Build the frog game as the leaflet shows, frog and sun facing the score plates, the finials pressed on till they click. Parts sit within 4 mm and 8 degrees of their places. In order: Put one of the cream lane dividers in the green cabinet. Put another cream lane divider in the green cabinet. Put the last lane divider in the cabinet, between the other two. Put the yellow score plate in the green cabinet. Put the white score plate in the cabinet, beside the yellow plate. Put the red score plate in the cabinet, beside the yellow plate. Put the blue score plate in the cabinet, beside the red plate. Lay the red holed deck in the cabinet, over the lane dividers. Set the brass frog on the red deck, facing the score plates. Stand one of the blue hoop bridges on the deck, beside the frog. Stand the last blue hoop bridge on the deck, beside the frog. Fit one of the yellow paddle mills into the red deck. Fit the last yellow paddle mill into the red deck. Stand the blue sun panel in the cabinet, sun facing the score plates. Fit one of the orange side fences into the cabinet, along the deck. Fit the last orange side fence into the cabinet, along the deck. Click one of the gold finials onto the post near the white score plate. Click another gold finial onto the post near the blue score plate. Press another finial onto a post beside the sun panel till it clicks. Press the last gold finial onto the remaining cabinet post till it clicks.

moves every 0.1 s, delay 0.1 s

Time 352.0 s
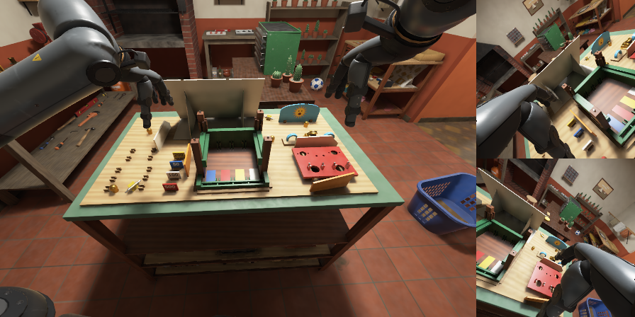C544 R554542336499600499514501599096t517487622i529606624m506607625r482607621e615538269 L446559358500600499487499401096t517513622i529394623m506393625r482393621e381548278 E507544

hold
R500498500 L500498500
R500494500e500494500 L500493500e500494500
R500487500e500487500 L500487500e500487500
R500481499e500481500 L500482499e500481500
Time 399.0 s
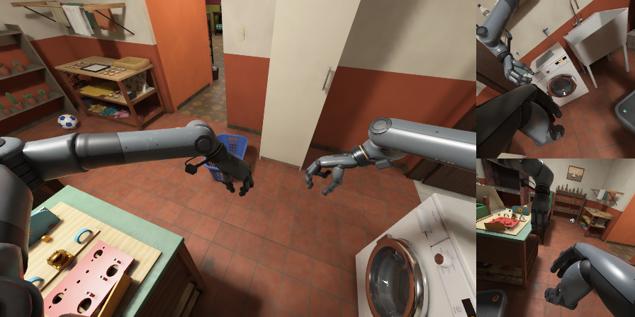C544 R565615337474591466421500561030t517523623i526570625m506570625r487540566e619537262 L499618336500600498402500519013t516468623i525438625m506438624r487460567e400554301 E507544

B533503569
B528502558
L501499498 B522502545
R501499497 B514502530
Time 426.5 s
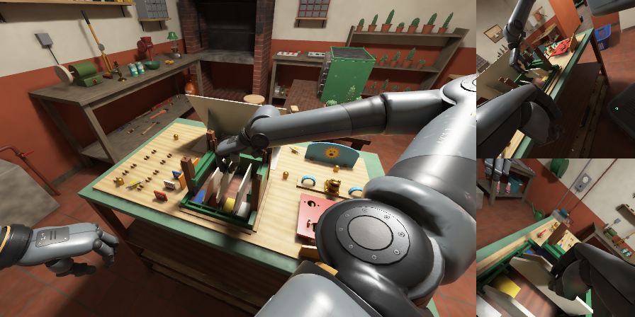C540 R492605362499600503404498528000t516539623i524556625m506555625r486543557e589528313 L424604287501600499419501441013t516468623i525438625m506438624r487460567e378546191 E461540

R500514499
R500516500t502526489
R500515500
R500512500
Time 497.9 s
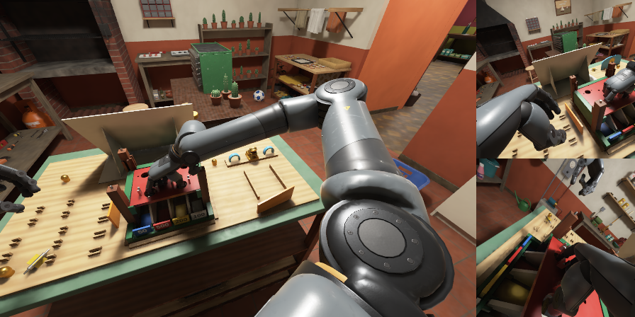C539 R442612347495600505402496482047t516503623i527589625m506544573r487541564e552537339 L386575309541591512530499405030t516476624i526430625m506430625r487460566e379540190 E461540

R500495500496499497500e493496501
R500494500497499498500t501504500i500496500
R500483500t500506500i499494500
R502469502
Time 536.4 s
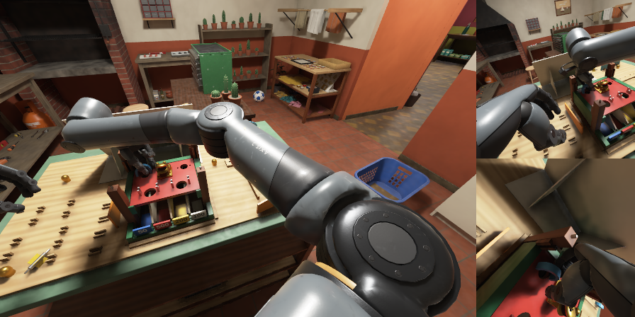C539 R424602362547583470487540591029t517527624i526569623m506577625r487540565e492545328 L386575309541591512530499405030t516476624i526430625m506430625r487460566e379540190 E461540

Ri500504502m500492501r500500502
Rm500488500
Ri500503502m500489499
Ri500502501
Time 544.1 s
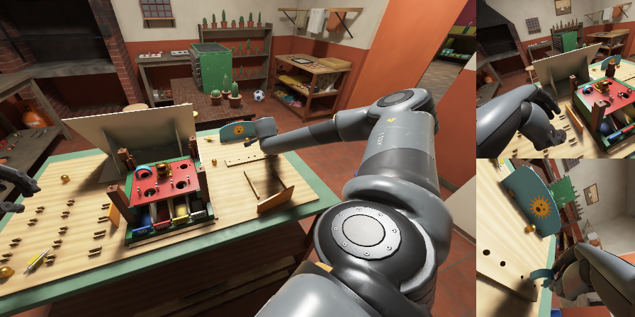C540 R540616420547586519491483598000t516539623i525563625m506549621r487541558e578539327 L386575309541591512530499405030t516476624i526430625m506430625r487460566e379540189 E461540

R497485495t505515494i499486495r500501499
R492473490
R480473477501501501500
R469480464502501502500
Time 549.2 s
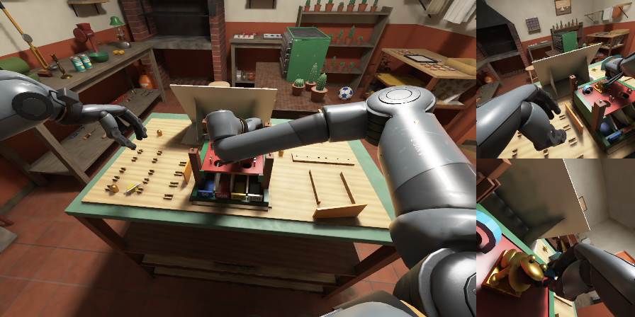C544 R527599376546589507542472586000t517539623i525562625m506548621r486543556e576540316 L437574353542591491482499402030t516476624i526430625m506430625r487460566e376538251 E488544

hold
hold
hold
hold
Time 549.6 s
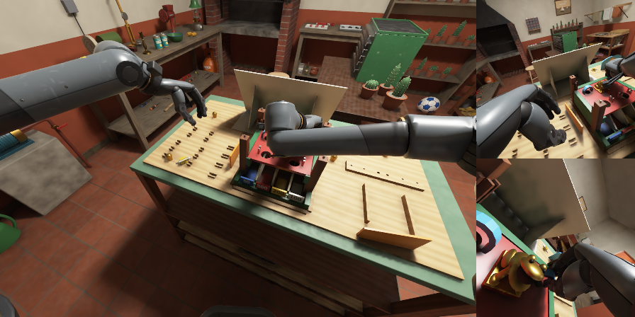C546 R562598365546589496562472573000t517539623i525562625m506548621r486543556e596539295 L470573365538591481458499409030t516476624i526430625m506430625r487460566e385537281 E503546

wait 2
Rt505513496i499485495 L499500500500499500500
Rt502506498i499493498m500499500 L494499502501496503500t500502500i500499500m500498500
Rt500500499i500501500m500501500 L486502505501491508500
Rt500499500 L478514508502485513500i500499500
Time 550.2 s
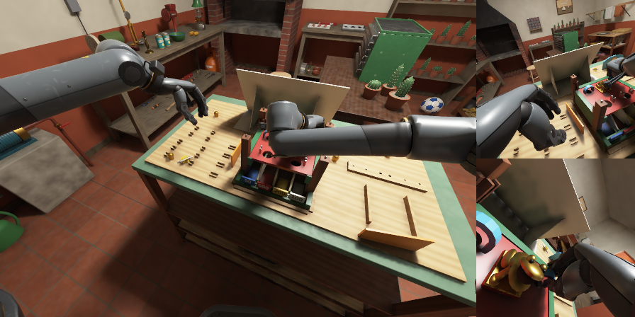C546 R563598365546589495562472573000t517538623i525562625m506548621r486543556e596539295 L469573366537591483461499408030t516477624i526430625m506430625r487460566e385537281 E503546

Rt500499500i500501500m500502500 L471529510503481517500
Rt500498500i500501500m500503500 L469539511503480518500
Rt500497500i500503500m500504500 L470543511503480517500
Rt500491500i501507499m500512502r500498504 L476546509502484515500
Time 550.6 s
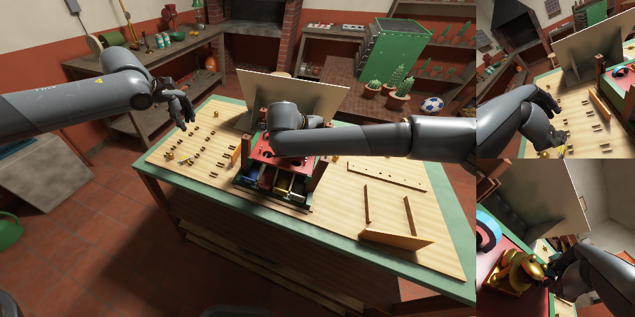C546 R563598365546589495562472573005t516536623i525565625m506551621r486543556e596539295 L455586371515599494490496401033t516478624i526429625m506428625r487460566e384539281 E503546

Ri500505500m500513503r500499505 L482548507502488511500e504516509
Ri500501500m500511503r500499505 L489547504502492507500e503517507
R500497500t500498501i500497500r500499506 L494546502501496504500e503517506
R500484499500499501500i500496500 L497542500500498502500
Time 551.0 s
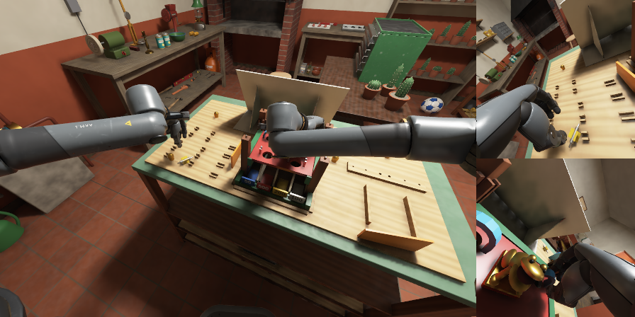C546 R563599365546589495562472573022t516528623i526569625m506564624r487542561e596540295 L448607373502600498506498400033t516478624i526429625m506428625r487460566e386547284 E503546

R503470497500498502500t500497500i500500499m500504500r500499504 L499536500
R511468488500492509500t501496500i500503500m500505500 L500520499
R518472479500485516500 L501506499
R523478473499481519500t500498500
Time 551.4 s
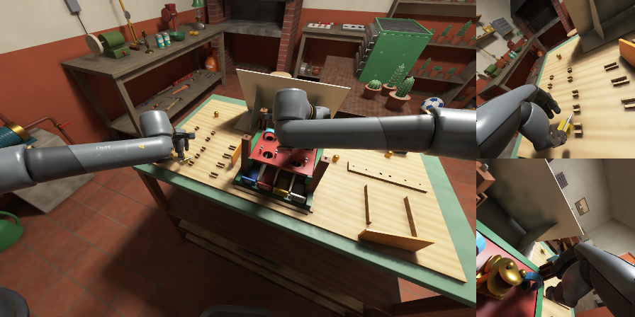C546 R566587362538593499558477579027t517525624i526569624m506569624r487540566e608533282 L448619373501600498507498400033t516478624i526429625m506428625r487460566e387551284 E503546

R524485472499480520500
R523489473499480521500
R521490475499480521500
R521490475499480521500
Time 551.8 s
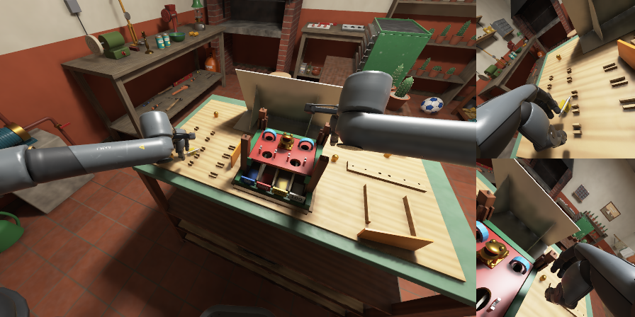C546 R573582352512599505540491591030t517524623i526570625m506570624r487540566e620529260 L448619374500600498507498400033t516478624i526429625m506428625r487460566e386551285 E503546

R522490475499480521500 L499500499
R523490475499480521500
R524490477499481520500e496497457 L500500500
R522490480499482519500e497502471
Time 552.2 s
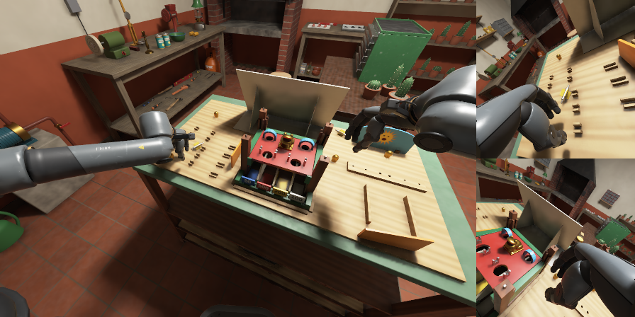C546 R583577340477597502508500600030t517524623i526570625m506570624r487540566e622524227 L447619374500600498507498400033t516478624i526429625m506428625r487460566e387551285 E503546

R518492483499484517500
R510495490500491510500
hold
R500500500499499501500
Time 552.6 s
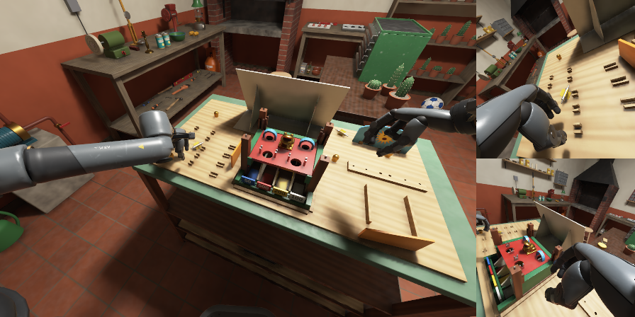C546 R588574333459591497490499600030t517524623i526570625m506570624r487540566e621524222 L447619374500600498507498400033t516478624i526429625m506428625r487460566e386550285 E503546

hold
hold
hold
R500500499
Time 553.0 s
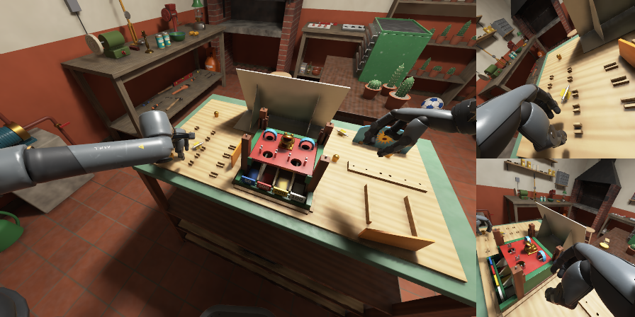C546 R588574333458591496490500599030t517524623i526570625m506570624r487540566e622524222 L448619373500600498507498400033t516478624i526429625m506428625r487460566e387550285 E503546

L502494505500499500500
L505485513500497500500
L511484528500494500500
L519491544500490500500e533505535
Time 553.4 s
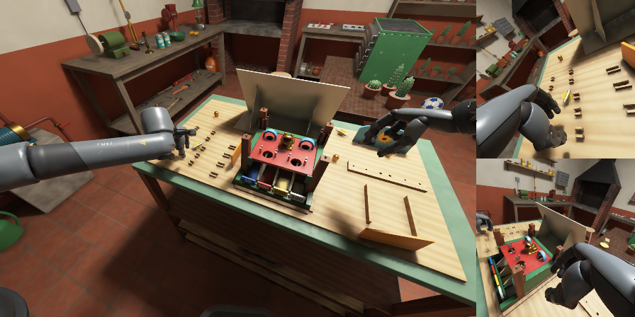C546 R588573333458591496490500599030t517524623i526570625m506570624r487540566e622524222 L449615378501600499510498401033t516478624i526429625m506428625r487460566e391551290 E503546

L520503546500490500500
L514515534500492500500
L507517518
L501508505501498500500
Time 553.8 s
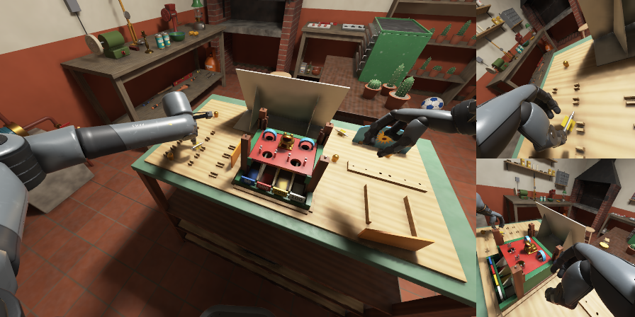C546 R588574333458591495490500599030t517524623i526570625m506570624r487540566e621524222 L456618394501600497523497403033t516478624i526429625m506428625r487460566e403555300 E503546

L499502500
R499499500 L499501499
R500500501
L501500500
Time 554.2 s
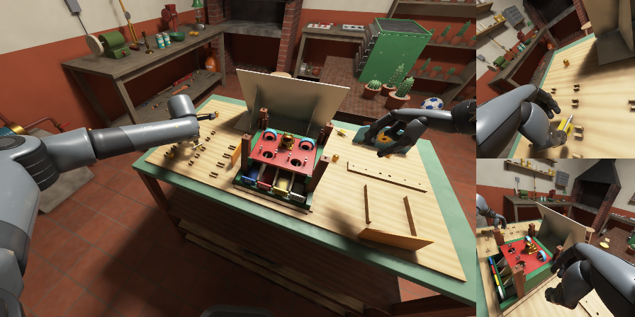C546 R588574333458591496490500599030t517524623i526570625m506570624r487540566e622524223 L456619395501600498524498403033t516478624i526429625m506428625r487460566e404556301 E503546

hold
R500500499
hold
hold
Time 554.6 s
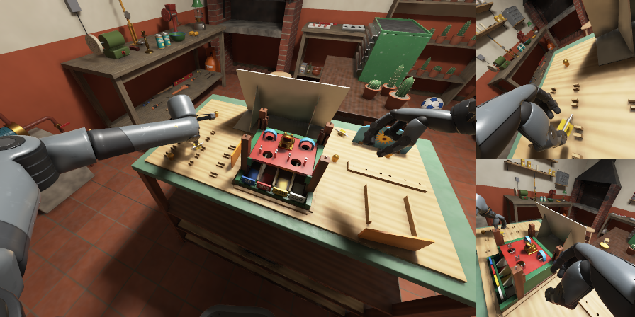C546 R588574333458591496490500599030t517524623i526570625m506570624r487540566e622524222 L456619395501600498524498403033t516478624i526429625m506428625r487460566e404556301 E503546

hold
L499504500501502501500
L499507500501503501500
L499511500
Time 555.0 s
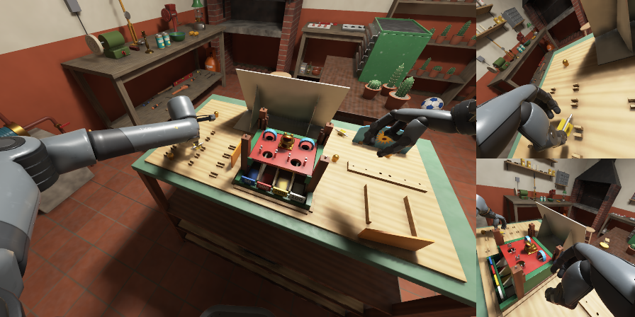C546 R588574333458591495490500599030t517524623i526570625m506570624r487540566e622524222 L456620395500600499521499402033t516478624i526429625m506428625r487460566e404557301 E503546

L499512500
L500514500
L500513500
L500508499
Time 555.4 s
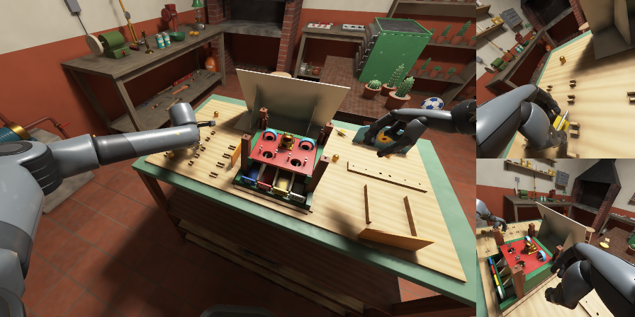C546 R588574333458591495490500599030t517524623i526570625m506570624r487540566e622524222 L456626395500600499521499402033t516478624i526429625m506428625r487460566e404559301 E503546

hold
hold
Lt501497500i500503500m500503500
Lt501494500i499505500m500505500
Li499505500m500505500
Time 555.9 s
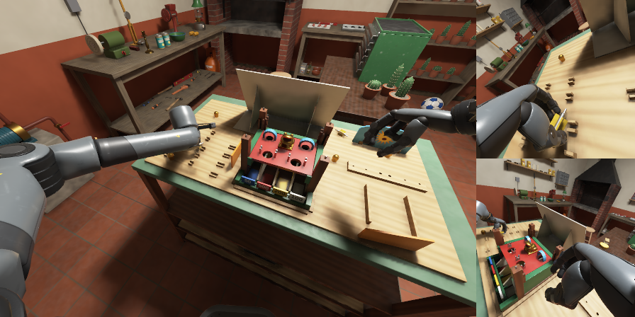C546 R588574333458591495490500599030t517524623i526570625m506570624r487540566e622524222 L456627394500600499521499402031t517477624i526430625m506430625r487460566e404560301 E503546

Lt500495500i499506500m500505500
Lt500496500i499506500m500505500
Lt500496500i499506500m500505500
Lt500496500i499506500m500505500
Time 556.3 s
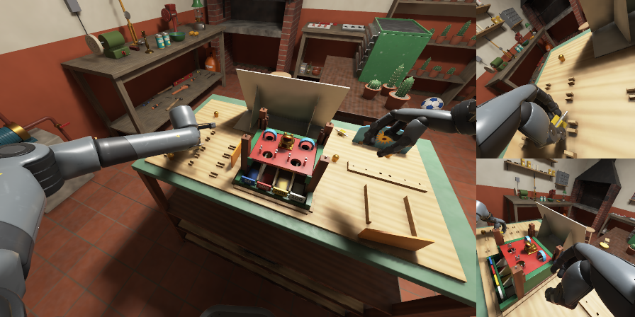C546 R588574333458591495490500599030t517524623i526570625m506570624r487540566e622524222 L456626394500600499521499402018t517471624i525437625m506436625r487460566e404560301 E503546

Lt500496500i499506500m500505500
Lt500495500i499507500m500505500
Lt499500500i500502499m500506500
Lt500496499i500504498m500502499
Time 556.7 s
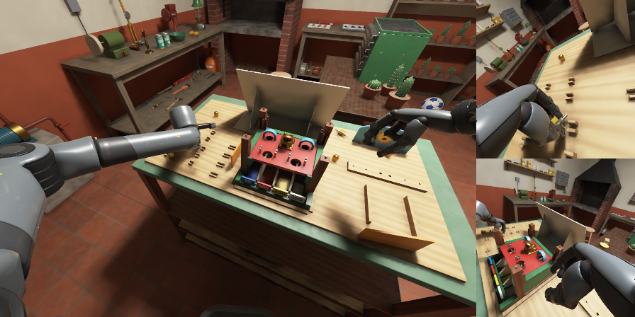C546 R588574333458591495490500599030t517524623i526570625m506570624r487540566e622524222 L456626394500600499521499402011t517469624i524442626m506441625r487460566e404560301 E503546

Lt501489497i500506498m500503498r500500498
Lt502483494i499508497m500504496r500500497
Lt502483495i499509497m500506497
L500499500i499511496r500500497
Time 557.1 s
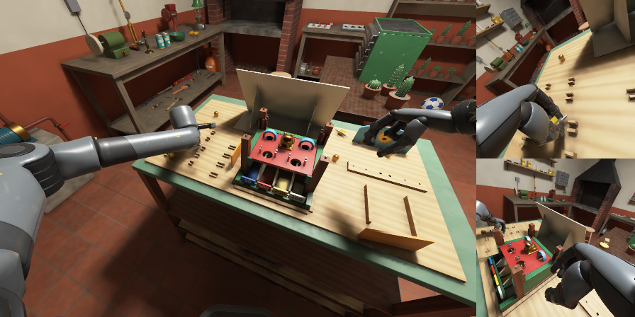C546 R588574333458591495490500599030t517524623i526570625m506570624r487540566e622524222 L456626394500600499521499402007t516466623i524443625m506443624r487460564e404560301 E503546

L500494500t502488497i499510497r500500497
L500488500t502490497i499509497m500504498
L500485500r500500497
L500486500
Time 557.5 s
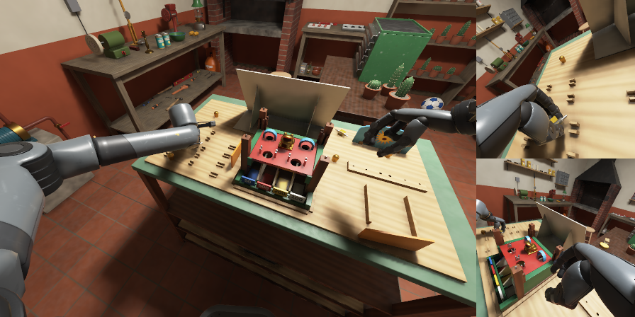C546 R588574333458591495490500599030t517524623i526570625m506570624r487540566e622524222 L456623394500600499521499402007t516466623i524443625m506443624r487460561e404558300 E503546

L500491500t503489497r500499497
hold
hold
Lr500499498
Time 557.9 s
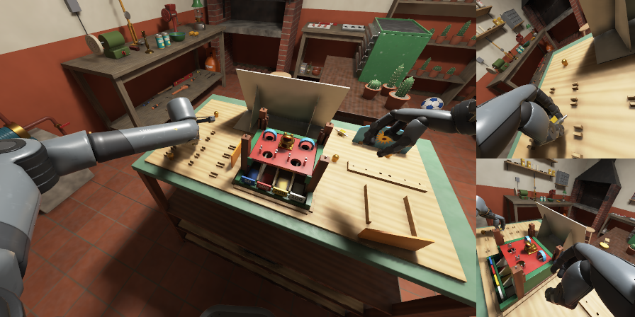C546 R588574333458591495490500599030t517524623i526570625m506570624r487540566e622524222 L456620395500600499521499402007t517467623i524443625m506443624r487459558e403557300 E503546

L501498500
L504486499500501500500e500489502
L510474499500503500500e501485503
L526471497500506500500t502488496r500499500
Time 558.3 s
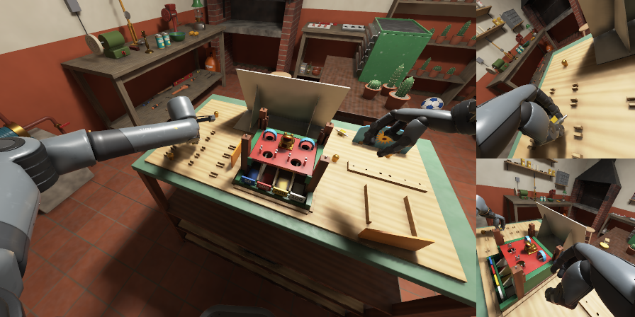C546 R588573333458591495490500599030t517524623i526570625m506570624r487540566e622524222 L457616394500600499520499402007t517467623i524443625m506443624r487458556e404553301 E503546

L544475495499510500500
L552479494498512500500
L554480494499513500500t503488497
L553480490499513500500e523491513
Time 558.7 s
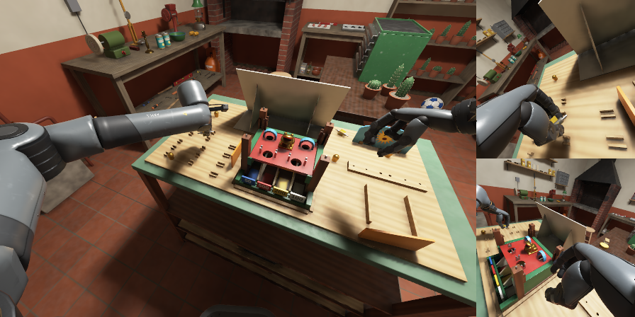C546 R588573333458591495490500599030t517524623i526570625m506570624r487540566e622524222 L476606392500600498505498400007t517466623i524443625m506443624r486457556e411551306 E503546

L552481485499513500500e521491510
Re499497500 L550481480499513500500e519491508
L547481475499513500500e516492507
L544481470499513500500e512492505
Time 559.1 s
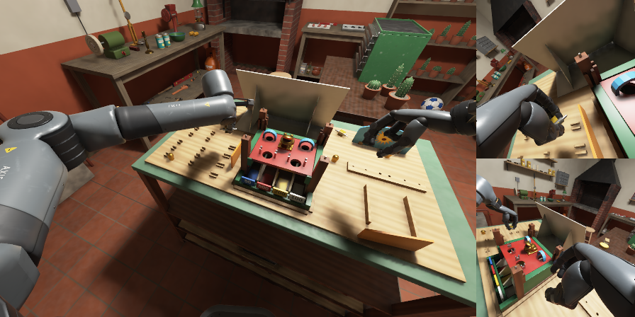C546 R588574333458591496490500599030t517524623i526570625m506570624r487540566e622524222 L495599387499600497488497401007t517466623i524443625m506443624r486457556e418548309 E503546

L541481466499512499500e510493504
Re501503500 L539482462499512500500e511492503
L538483461499512500500e511492503
Re500504499 L537489460498511500500e513495504
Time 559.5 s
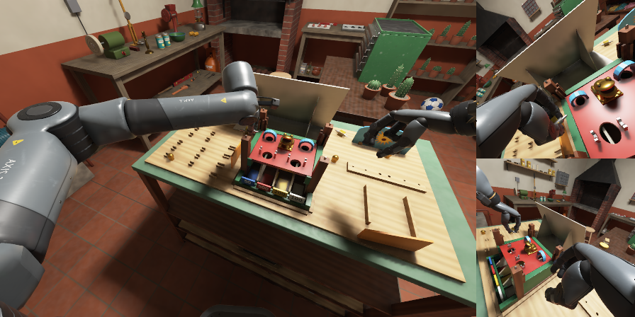C546 R588574333458591495489500599030t517524623i526570625m506570624r487540566e622525222 L516590370498600496467495406007t517466623i524443625m506443624r486457556e425544311 E503546

L533495465498510500500e515497504
L521511478499507500500
L508524491
L501519498
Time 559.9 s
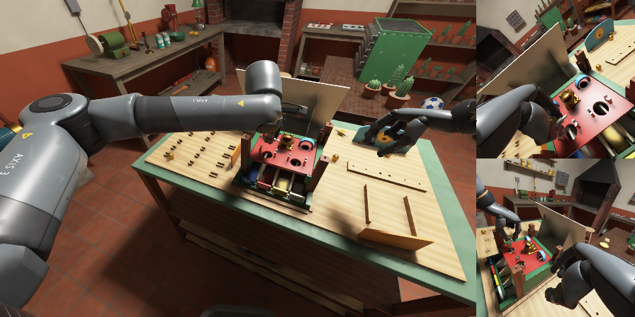C546 R588574333458591496490500599030t517524623i526570625m506570624r487540566e621524223 L527590358497600495457494410007t517466623i524443625m506443624r486457556e428544313 E503546

hold
hold
L500500499
L500500500
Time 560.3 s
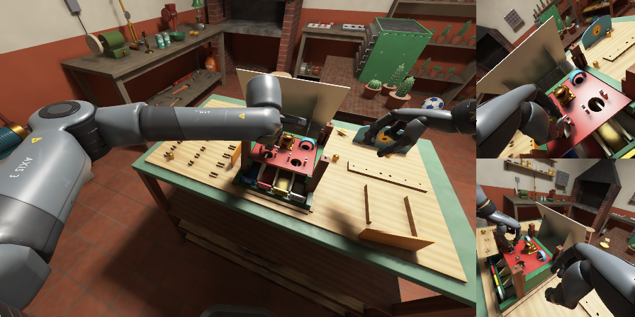C546 R588574333458591495490500599030t517524623i526570625m506570624r487540566e622524222 L527594357497600494456494410007t517466623i524443625m506443624r486457556e429547312 E503546

hold
hold
hold
hold
